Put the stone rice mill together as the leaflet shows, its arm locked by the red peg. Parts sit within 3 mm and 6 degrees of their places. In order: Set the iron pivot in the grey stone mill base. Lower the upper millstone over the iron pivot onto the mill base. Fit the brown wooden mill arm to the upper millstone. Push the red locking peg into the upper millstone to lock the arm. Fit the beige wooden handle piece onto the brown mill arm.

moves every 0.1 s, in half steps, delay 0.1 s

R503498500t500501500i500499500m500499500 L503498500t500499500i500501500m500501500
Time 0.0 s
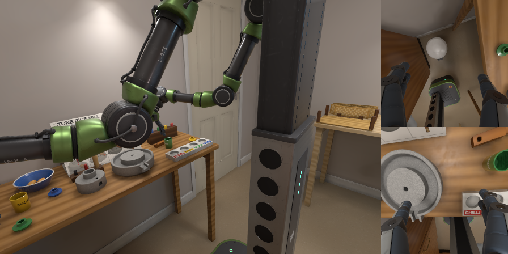C518 R438587495491600500572507569126t500425646i512574647m488574647e537532479 L376578326494600498465500594126t500575645i512426647m488426647e458526358

R515490503505502503500t500509500i500491500m500491500 L507494515498502504500t500491500i500509500m500509500
R535476508512504509500t500512500i500488500m500488500 L513488536496506511500t500488500i500512500m500512500
R562458515520506515500t500511500i500489500m500489500 L522478567495512519500t500489500i500511500m500511500
R587440521526506520500t500510499i500490499m500490499 L532470592493518526500t500489500i500511500m500511500
R605428527531508524500t500511500i500489500m500489500 L538464613492522529500t500489500i500511500m500511500
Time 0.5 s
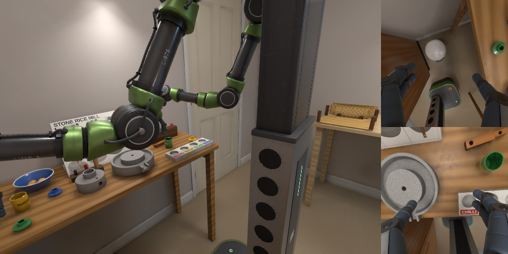C518 R443583497486599507573505568106t500437646i512561647m488561647e543534477 L377577332488599496468500595107t500563646i512439647m488439647e462529362

R613422528534508524500t500511500i500489500m500489500 L539462624491524530500t500489500i500511500m500511500
R615420530534510521500t500512500i500488500m500488500 L539462627492524529500t500489500i500511500m500511500
R613420528533508520500t500501500i500500499m500500499 L537462628495524529500t500489500i500511500m500511500
R602428527528508516500t500510500i500493500m500493500 L537462628498524527500t500489500i500511500m500511500
R589438522524506514500t500504500i500496500m500496500 L537462628499524524500t500489500i500511500m500511500
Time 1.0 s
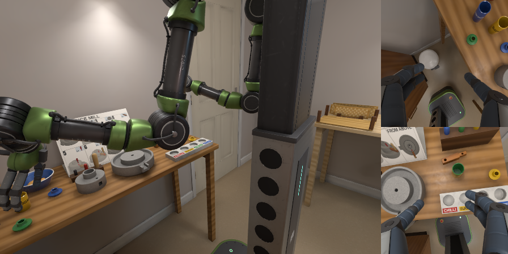C518 R464567503472591529576502565081t500450646i512549647m488549647e568539468 L384569356468594494484501599074t500546646i512455647m488455647e479537376

R564456516517504509500 L536462627500522523500t500489500i500512500m500512500
R539474510t500507499i500494500m500494500 L536464624499522521500t500488500i500512500m500512500
Rt500519497i500485499m500485499 L533466614500520520500t500488500i500512500m500512500
Rt500499500i500499500m500499500 L529470599501518517500t500494500i500504500m500504500
Ri500504500m500504500 L522478570501514512500t500489497i500508498m500508498
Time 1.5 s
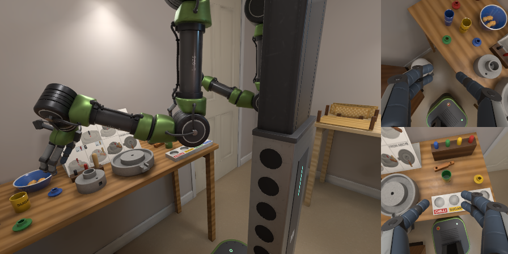C518 R474560506468587538577500564053t500466644i512536646m488536646e580539463 L390562381453588499499501600040t500529646i512472647m488472647e495539384

R502498499i500507500m500507500 Lt500495500i500505500m500505500
Rt500496500 L507494515t500490497i500508498m500508498
Lt500480492i500516495m500516495
Lt500496499i500503499m500503499
Lt500507503i500497502m500497502
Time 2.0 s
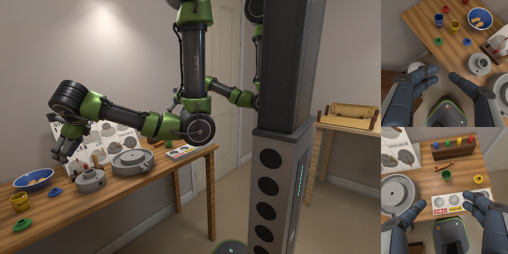C518 R474560506468587539577500564069t500456645i512543646m488543646e580539463 L392560388450587502504500600008t500511640i512485643m488485643e499539385

hold
hold
R504498499 L504498499
Li500499500m500499500
R506498498
L504498499
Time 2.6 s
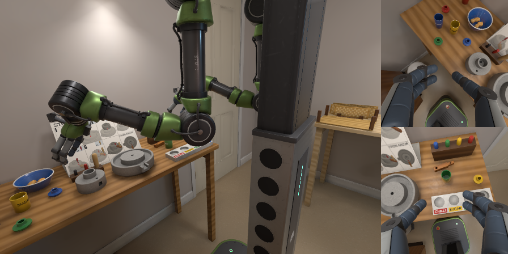C518 R474560506468587539577500564069t500456645i512543646m488543646e580539463 L392560388450587502504500600027t500523646i512478647m488478647e500539385

hold
hold
B501500500
B506501502
B515502505
B526503508
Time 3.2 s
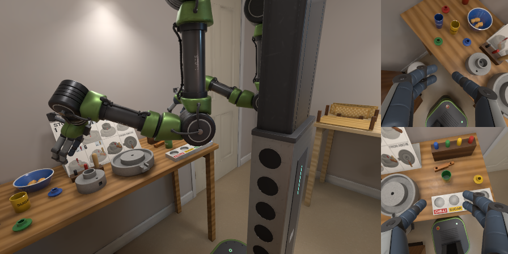C518 R472560506468586539577500564069t500456645i512543646m488543646e578539465 L391560388450586502503500600028t500523646i512478647m488478647e498539386

B537503510
B545504513
B552505515
B556506517
B559507517
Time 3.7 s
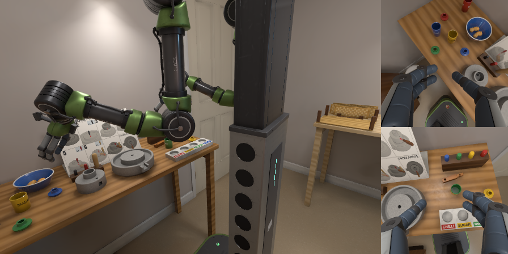C518 R451560516466587537574500567069t500456645i512543646m488543646e562539476 L375560394450587499499500600028t500523646i512478647m488478647e484539395

B560507518
B559507517
B555506517
B550505515
B543504513
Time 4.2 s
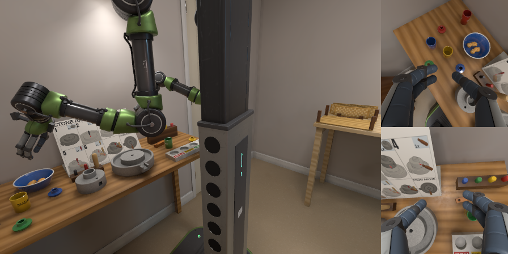C518 R416560528464587535569500572069t500456645i512543646m488543646e528539497 L348560401450587496492500600028t500523646i512478647m488478647e456539410

B535504510
B525503507
L507496496 B515501504
hold
hold
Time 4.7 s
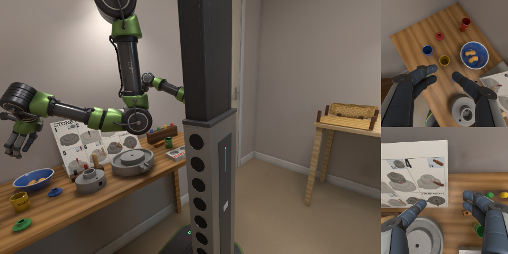C518 R404560531463587534568500574069t500456645i512543646m488543646e516539503 L339560403450587495490500599028t500523646i512478647m488478647e447539415

hold
hold
hold
hold
hold
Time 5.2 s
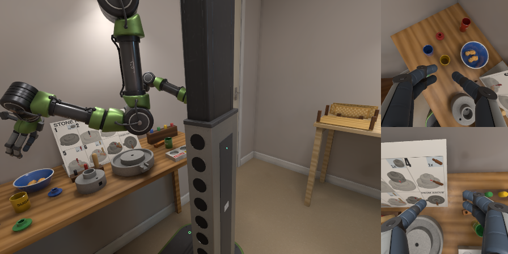C518 R405560531463587534568500574069t500456645i512543646m488543646e516539503 L340560403450587495490500599028t500523646i512478647m488478647e447539415

hold
hold
hold
hold
hold
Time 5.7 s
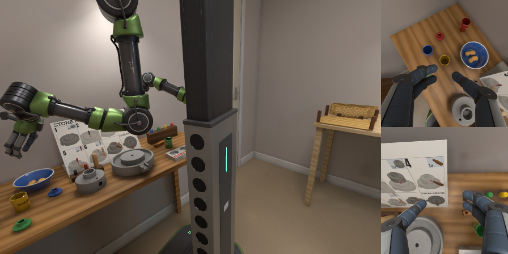C518 R405560531463587534568500574069t500456645i512543646m488543646e516539503 L340560403450587495490500599028t500523646i512478647m488478647e447539415

hold
L504512519500500496500
L507528540499500491500
L511550567498502485500
L515564586499502482500
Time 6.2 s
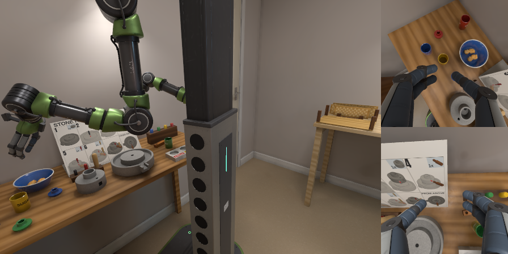C518 R405560531463587534568500574069t500456645i512543646m488543646e516539503 L340563406453588495490501599028t500523646i512478647m488478647e447539415

L516574599497502479500
L515578605498502476500
L514580608497502474500
L514580608497502471500
L515582609499502470500
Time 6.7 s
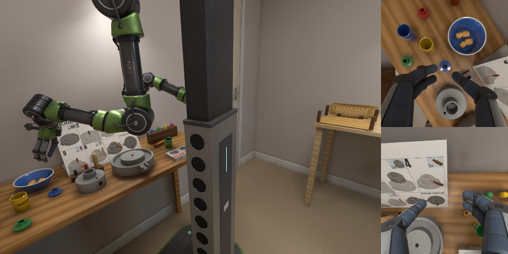C518 R405560531463587534568500574069t500456645i512543646m488543646e516539503 L343580428469595493491505600028t500523646i512478647m488478647e447539415

L515582609500502468500
L514580608499502466500
L514578600498502464500
L511574579499500466500
L507568556499500470500
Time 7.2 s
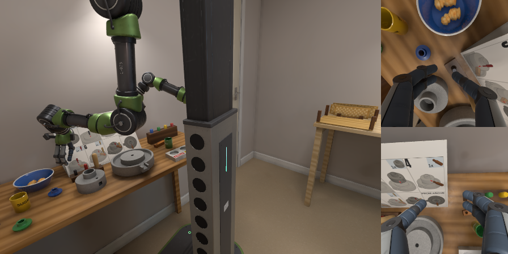C518 R405560531463587534568500574069t500456645i512543646m488543646e516539503 L346596449492599491494509599028t500523646i512478647m488478647e436539417

L505548529
L504524514501500490500
L504508502
hold
hold
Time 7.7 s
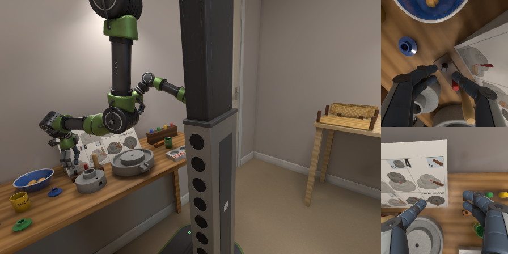C518 R405560531463587534568500574069t500456645i512543646m488543646e516539503 L346602452501600491495509599028t500523646i512478647m488478647e431538418

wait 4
L500498500
hold
hold
hold
L505508501t500496500i500504500m500504500
L506520503498500501500t500496499i500503499m500503499
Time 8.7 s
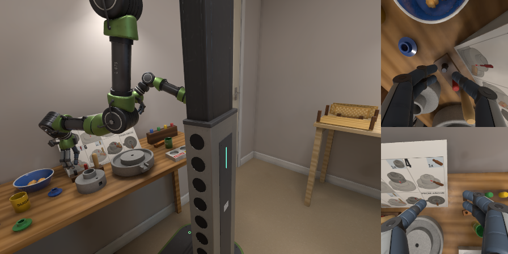C518 R405560531463587534568500574069t500456645i512543646m488543646e516539503 L346602452501600491494509599027t500522646i512479647m488479647e430538418

L506532503t500485495i500511497m500511497
L505538501t500497499i500502499m500502499
L503536501t500489496i500509498m500509498
L502528499t500506503i500497502m500497502
L502518499
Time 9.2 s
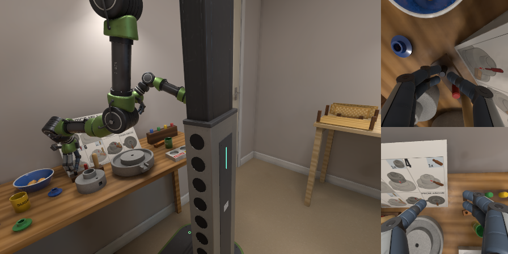C518 R405560531463587534568500574069t500456645i512543646m488543646e516539503 L347609453500600490494510599008t500512642i512487645m488487645e430538418

Lt500507503
hold
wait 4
L503498501t500495500i500505500m500505500
L504496500
Lt500495500i500505500m500505500
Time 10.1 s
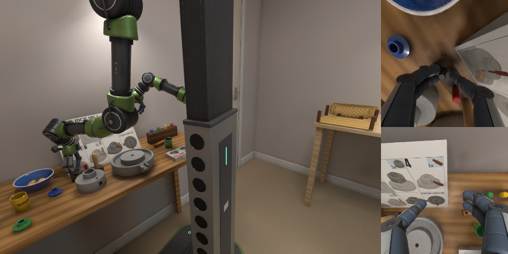C518 R405560531463587534568500574069t500456645i512543646m488543646e516539503 L347610453500600491494509599015t500516646i512484647m488484647e430538419

Lt500495500i500505500m500505500
L503498501t500495500i500505500m500505500
Lt500495500i500506500m500506500
Lt500498499i500502499m500502499
L502496499t500495498i500504498m500504498
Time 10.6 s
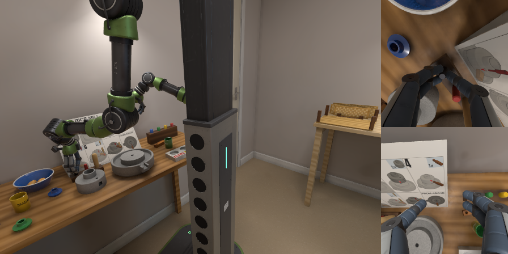C518 R405560531463587534568500574069t500456645i512543646m488543646e516539503 L347610453500600491494509599004t500511646i512490648m488490648e430538418

L502486499t500492496i500506497m500506497
L502468499t500491496i500506497m500507497
L503448501500504500500t500491496i500507497m500508497
L507432500500508500500
L526414508500518500500
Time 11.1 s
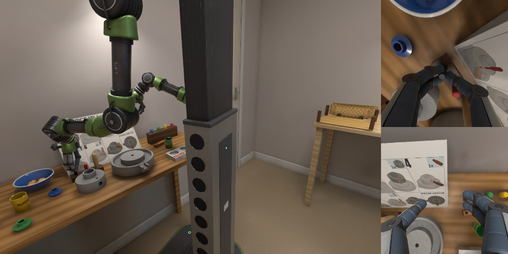C518 R405560531463587534568500574069t500456645i512543646m488543646e516539503 L347607453500600491495509599002t500510645i512491646m488490647e431538418

L547404514500528500500
L576404523500534500500
L596412530500536500500
L611426532500536500500
L619440537501536497500
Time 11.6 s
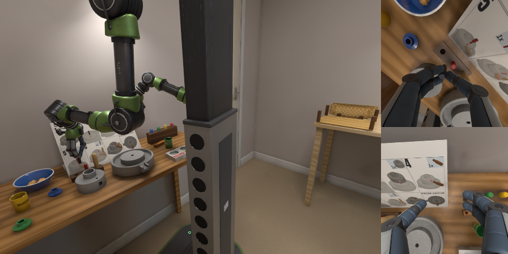C518 R405560531463587534568500574069t500456645i512543646m488543646e516539503 L357589456498600491512509599002t500510645i512491646m488491647e438539417

L627456540501536497500
L630468540501536497500
L633484541501536497500
L633494541500536500500
L635506542500534500500
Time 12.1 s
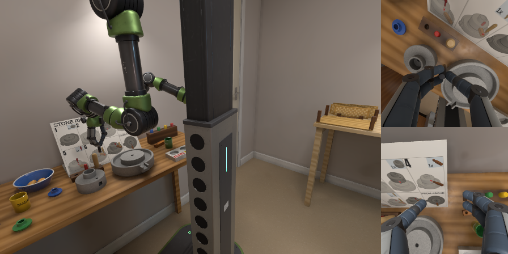C518 R405560531463587534568500574069t500456645i512543646m488543646e516539503 L383580465496600492538509592002t500510645i512491646m488491647e453539409

L633514541502534499500
L630524540501534497500
L621534536501534497500
L598544529501532497500
L569550520502526499500
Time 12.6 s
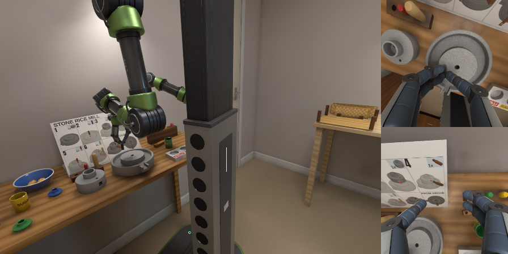C518 R405560531463587534568500574069t500456645i512543646m488543646e516539503 L406583472494600492557510582002t500510645i512491646m488491647e458537400

L538540510502518499500
hold
hold
hold
hold
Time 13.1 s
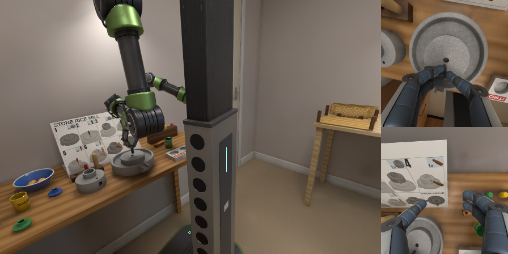C518 R405560531463587534568500574069t500456645i512543646m488543646e516539503 L415590475494600493567509574002t500510645i512491646m488491647e458537397

L502500499
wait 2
L498502504
L492506509499500498500
L489508513
L488508516499500498500
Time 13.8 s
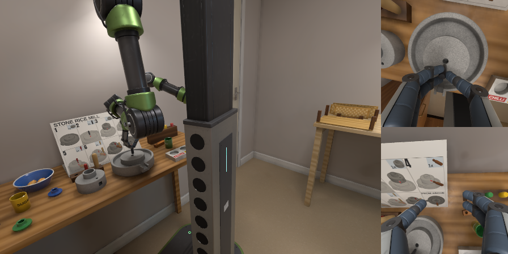C518 R405560531463587534568500574069t500456645i512543646m488543646e516539503 L414591476495600493567509574002t500510645i512491646m488491647e457537398

L493510511499500498500
L496512505
L498512501
L500512500
L502512499
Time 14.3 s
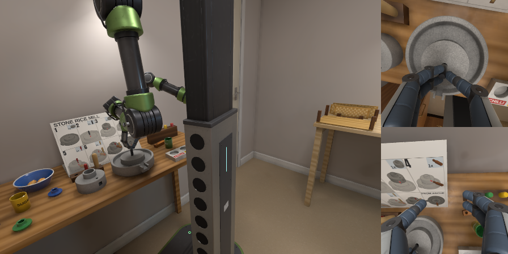C518 R405560531463587534568500574069t500456645i512543646m488543646e516539503 L413594477496600492567508574002t500510645i512491646m488491647e456538400

L502512499
hold
hold
hold
hold
L502508499
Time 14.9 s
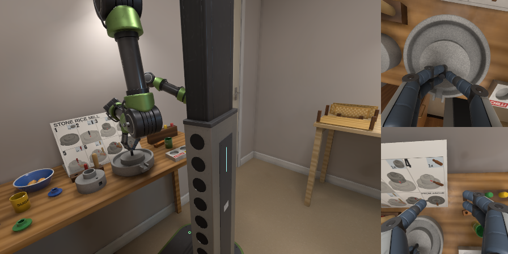C518 R405560531463587534568500574069t500456645i512543646m488543646e516539503 L413595477496600493567509574002t500510645i512491646m488491647e456538400

L502516499
L502524499
L502526499
L502524499
L502520499
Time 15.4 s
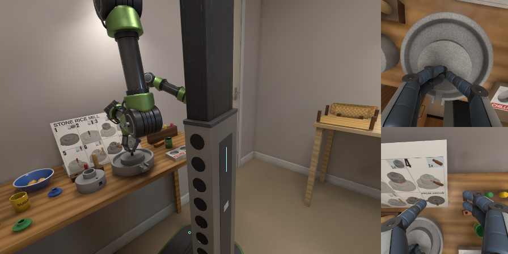C518 R405560531463587534568500574069t500456645i512543646m488543646e516539503 L413599477496600492567509574002t500510645i512491646m488491647e456538400

L502512499
hold
hold
hold
Rt500499500i500501500m500501500 L502500499
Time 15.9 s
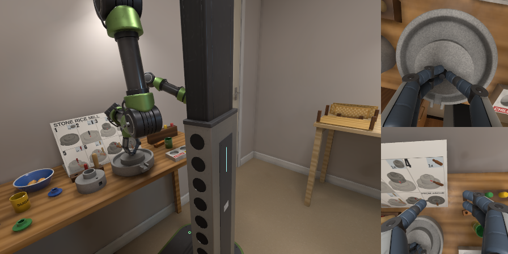C518 R405560531463587534568500574069t500456645i512543646m488543646e516539503 L413601477496600493567508574002t500510645i512491646m488491647e456538400

Lt500496498i500503498m500503498
Lt500504500i500496500m500496500
Ri500501500m500501500 Lt500509500i500492500m500492500
Lt500510500i500492500m500492500
Lt500509501i500493500m500493500
Lt500507501i500497500m500497500
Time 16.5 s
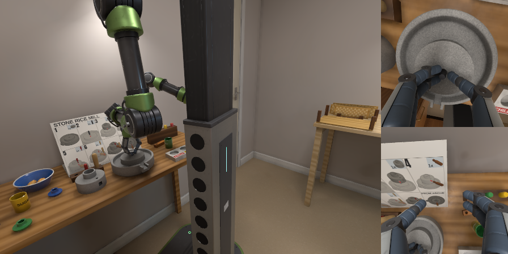C518 R405560531463587534568500574071t500455645i512544646m488544646e516539503 L413601477496600493567508574016t500517645i512484646m488484646e456538400

hold
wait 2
L503496501t500503501
L503480501
L496458498501498502500t500502501
L474440483510492510500t500499500
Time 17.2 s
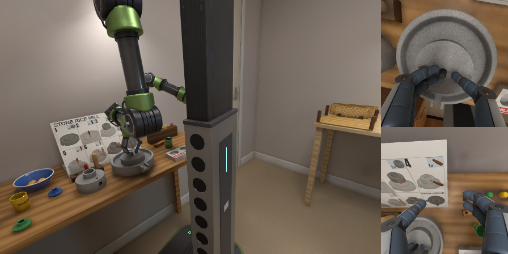C518 R405560531463587534568500574071t500455645i512544646m488544646e516539503 L413601477496600493567508574023t500522646i512482646m488482646e456538400

R501500495 L446432467518486519500t500497500
R496506472500494500500 L420434449524482525500
R487514445500488500500 L399436438525480527500
R478526414500482500500 L389440433522478526500
R469534391502476499500 L384442431520478526500
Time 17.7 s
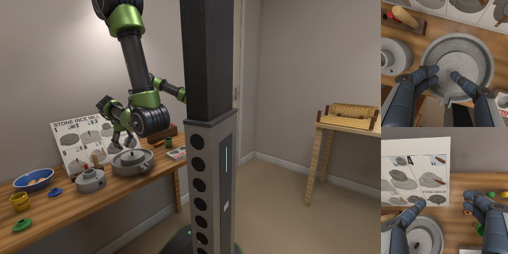C518 R404561528462587533566500575071t500455645i512544646m488544646e516539504 L402589472485599503559506580021t500520646i512482646m488482646e463536398

R464540375502472499500 L382442432518478522500
R460540368500470500500 L382442432515478521500
R460542364500470500500 L382442432514476520500
R462542363500470500500 L382442432512476521500
R462542363500468500500 L383442434511476519500
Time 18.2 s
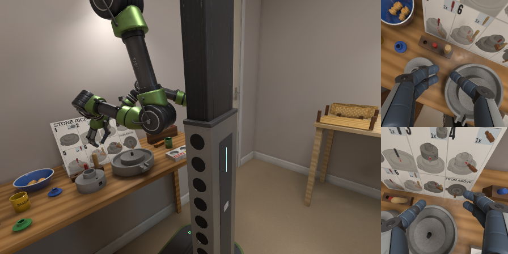C518 R397568505458587527552499586071t500455645i512544646m488544646e513539506 L378577459469594512546503589021t500519646i512482646m488482646e467536406

R462542363500468500500 L383442434510478517500
R460544364500468500500 L383444434509478516500
R460544364500468500500 L386446435506478515500
R460544364500468500500 L400450443505480513500
R462542363500468500500 L417458453504484511500
